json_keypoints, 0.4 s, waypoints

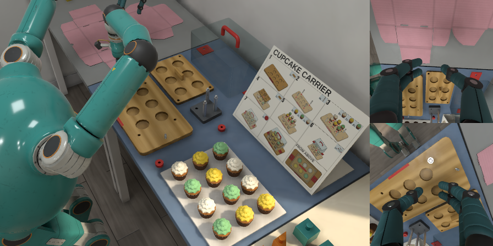R 400 140 143, -1 2 -100, 50 87 1, 30, tips 0 -26 147, 12 22 147, -12 22 147. L 576 399 202, -1 0 -100, 100 0 -1, 37, tips 0 28 146, 12 -26 147, -12 -26 147. Base. Camera 27 -941 1044, 35 59 -73, 86 -52 -1
{"right": {"points": [401.1, 137.5, 262.6, 387.3, 117.6, 142.4, 412.2, 161.4, 142.9], "thumb": [0.0, -25.6, 146.7], "index": [11.5, 21.9, 146.5], "middle": [-11.5, 21.8, 146.7]}, "left": {"points": [577.0, 399.2, 321.7, 604.7, 399.0, 201.6, 547.9, 399.1, 201.9], "thumb": [0.0, 27.7, 145.7], "index": [11.5, -26.2, 146.7], "middle": [-11.5, -26.2, 146.7]}, "base": [0.0, 0.0, 0.000]}

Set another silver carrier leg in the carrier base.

{"right": {"points": [489.7, 25.5, 257.9, 477.0, 6.4, 137.7, 501.4, 48.4, 138.2], "thumb": [0.0, -23.4, 145.7], "index": [11.5, 22.5, 146.5], "middle": [-11.5, 21.9, 146.7]}, "left": {"points": [577.4, 399.6, 321.1, 604.9, 399.4, 200.9, 548.1, 399.4, 201.3], "thumb": [0.0, 27.6, 145.9], "index": [11.5, -25.9, 147.0], "middle": [-11.5, -25.9, 147.0]}}
